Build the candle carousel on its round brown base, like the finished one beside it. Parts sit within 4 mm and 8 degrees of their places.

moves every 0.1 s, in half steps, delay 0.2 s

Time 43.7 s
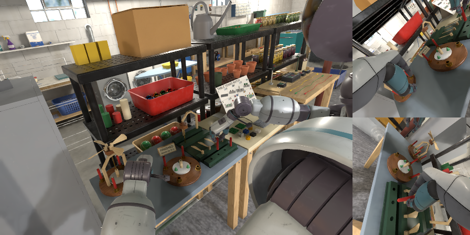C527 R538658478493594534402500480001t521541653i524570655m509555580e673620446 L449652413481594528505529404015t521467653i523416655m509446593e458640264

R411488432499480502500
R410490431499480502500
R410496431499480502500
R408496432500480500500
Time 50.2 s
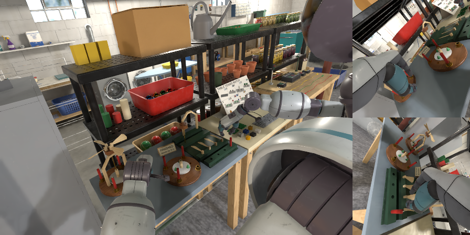C527 R563660497497594535400500492012t521535653i523581655m509554593e695611440 L449652413481594528505529404015t521467653i523416655m509446593e458640264

R508556506
R500548500
R497534500
R500518500
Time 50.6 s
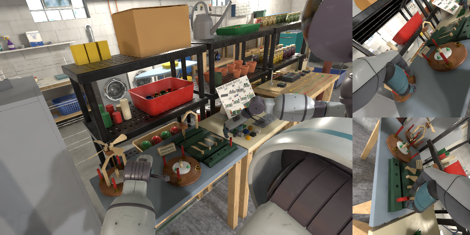C527 R568670501498594535400500495012t521535653i523581655m509554593e696613438 L449652413481594528505529404015t521467653i523416655m509446593e458640264

hold
hold
hold
R498504499t500503500i500499500
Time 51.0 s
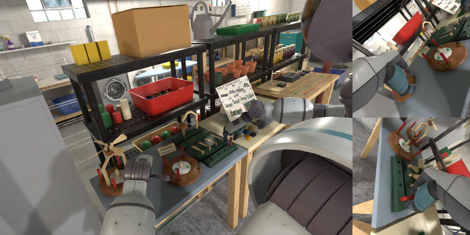C527 R568673501498594535400500495012t521535653i523581655m509554593e696614438 L449652414481594528505529404015t521467653i523416655m509446593e458640264

R498506499t500506500i500496500
hold
Rt500505500i500496500
Rt500504500i500496500
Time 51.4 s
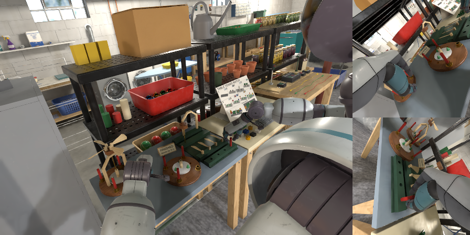C527 R568674500498594535400500495006t521540653i523578655m509554593e696614438 L449652414481594528505529404015t521467653i523416655m509446593e458640264

Rt500504500i500496500
Rt500504500i501496500
Rt500501500i500499500
Rt501505498i501496498m500500499
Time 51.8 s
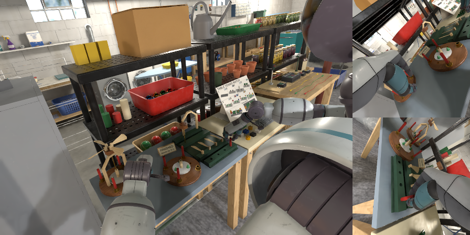C527 R568674500498594535400500495001t521543654i524575655m509554593e696614438 L449652413481594528505529404015t521467653i523416655m509446593e458640264

Rt501509497i501491497m500500496
Rt501511496i502489496
R500498500m500500496
R500486500m500500496
R500474500i501490497m500500496
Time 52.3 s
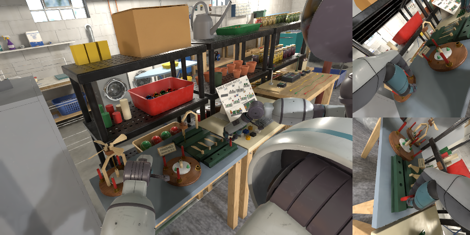C527 R568674500498594535400500495000t522545653i524574654m509554589e696614438 L449652414481594528505529404015t521467653i523416655m509446593e458640264

R500462500m500500496
R495456497
R477450484500494500500m500500496
R458452465498490499500
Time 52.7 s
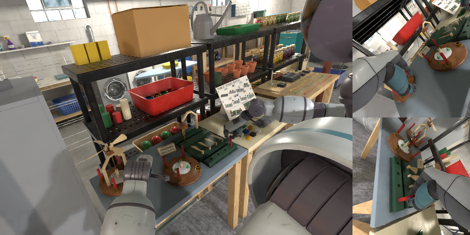C527 R568668500498594535400500495000t521545653i524574654m509554584e696612439 L449652414481594528505529404015t521467653i523416655m509446593e458640264

R434458448498486499500m500500496
R418464436500484500500
R408472429500482500500m500501498
R408478429500482500500e434520524
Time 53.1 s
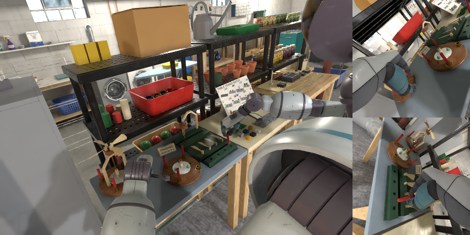C527 R558659493496594534401500488000t521545653i524574654m509554580e689614443 L449652413481594528505529404015t521467653i523416655m509446593e458640264

R406484428500482500500
R407488427500484500500
R406494425499484502500
R407500427499482502500
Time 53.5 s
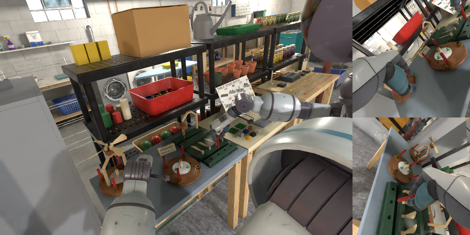C527 R539655478492594534403500476000t521545653i524574654m509555579e674618447 L449652414481594528505529404015t521467653i523416655m509446593e458640264

R409508428500482500500
R412516430500484500500
R429528444500486500500
R451536462499490502500
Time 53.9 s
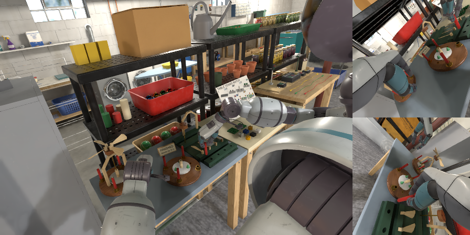C527 R520655463488594533407500464000t521545653i524574654m509555579e657625449 L449652414481594528505529404015t521467653i523416655m509446593e458640264

R476534483499494502500
R493526493
R502514501
hold
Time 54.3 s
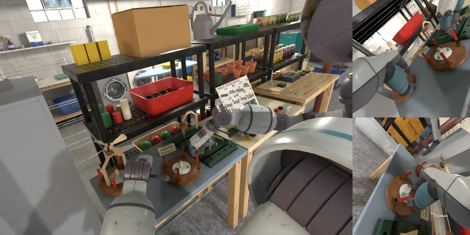C527 R510662456486594531409500458000t521545653i524574654m509555579e651629447 L449652414481594528505529404015t521467653i523416655m509446593e458640264

hold
hold
R503504500498500506500
R506510502496500512500
R506512502
